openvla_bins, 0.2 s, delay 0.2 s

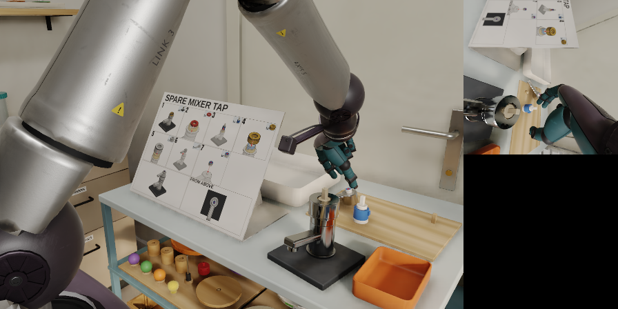R 224 44 787, 49 78 39, -24 -31 92, 48, tips 15 15 125, 24 78 126, 6 78 126, -10 40 66, -21 39 60. Base. Camera 462, -1 -95 -32

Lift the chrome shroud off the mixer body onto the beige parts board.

119 132 122 127 124 124 211 128 123 128 128 135 128 128 135 128 128 128 128 128 128 128 128 128 128
